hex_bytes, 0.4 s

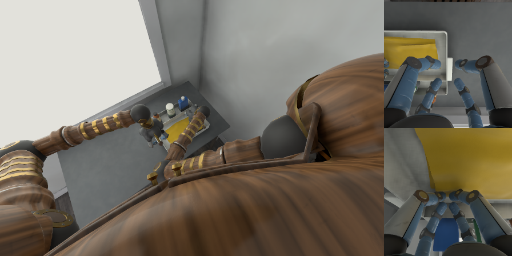R -8 910 522, -29 86 41, -93 -35 8, 17, tips 0 -20 180, 19 -1 179, 0 17 179, -17 0 179. L -218 757 281, 0 100 0, -16 0 -99, 50, tips 0 35 179, 35 0 179, 0 -35 179, -35 0 179. Base. Camera 942, 0 91 41, 100 0 0

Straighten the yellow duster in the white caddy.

6EB88E575873881809D538007997ED87680F7F27FF88A80276D7FF802800800800800800800BDA800800800800800800800800800800800800800800800
